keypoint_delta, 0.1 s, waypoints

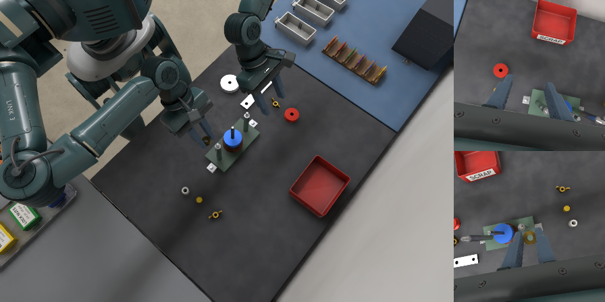R -66 719 302, 37 87 -33, -66 0 -75, 21. L 102 708 398, 38 86 -33, -65 -1 -76, 53. Base. Camera 864, -2 94 35, 100 2 0

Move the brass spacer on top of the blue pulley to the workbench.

R410590450493500492507500508 L411500450493500494503500506 B500499500
